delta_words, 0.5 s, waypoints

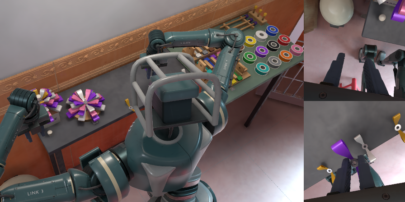R 109 1041 936, 0 100 0, 97 0 25, 14. L -299 994 575, 0 100 1, 82 0 57, 35. Base. Camera 1943, 9 79 60, 99 -11 0

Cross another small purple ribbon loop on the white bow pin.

R left 186 down 2 near 80 ccw 1 close 1 L right 0 tipaway 0 B500500500
